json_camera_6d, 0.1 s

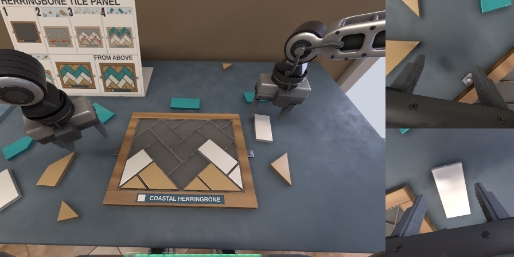R 218 -41 479, 0 60 80, 98 15 -11, 72. L -269 27 413, -9 47 88, 86 -40 30, 71. Base. Head 0 53. Camera 405, 0 -61 -80
{"right": {"position": [0.218, -0.041, 0.479], "rotation": [0.187, -0.783, 0.593, 0.982, 0.150, -0.112], "gripper": 0.072}, "left": {"position": [-0.269, 0.027, 0.413], "rotation": [-0.495, -0.786, 0.372, 0.865, -0.402, 0.301], "gripper": 0.071}, "base": [0.000, 0.000, 0.000], "head": [-0.001, 0.920]}

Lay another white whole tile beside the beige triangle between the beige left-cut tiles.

{"right": {"position": [0.218, -0.041, 0.479], "rotation": [0.186, -0.785, 0.591, 0.983, 0.148, -0.112], "gripper": 0.072}, "left": {"position": [-0.328, 0.041, 0.402], "rotation": [-0.572, -0.724, 0.386, 0.817, -0.460, 0.347], "gripper": 0.071}, "base": [0.000, 0.000, 0.000], "head": [-0.001, 0.919]}
